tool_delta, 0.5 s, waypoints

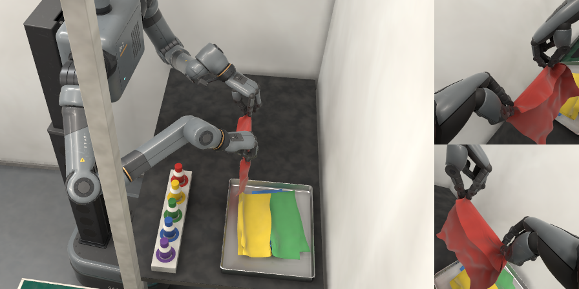R 123 1230 1086, 28 96 8, 92 -29 28, 0, tips 22 46 120, 25 60 124, 6 43 123, -14 43 56. L 135 1207 1256, 25 96 -13, -86 28 43, 0, tips 17 -34 123, 24 -48 124, 6 -47 121, -14 -43 56. Base. Camera 1492, 2 74 68, 100 -2 0

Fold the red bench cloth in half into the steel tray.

R438463495504500500500t499515492i499489496m500492494r500499501 L570487511497500500500t503472488i499515494m500505497r500500500 B500500500
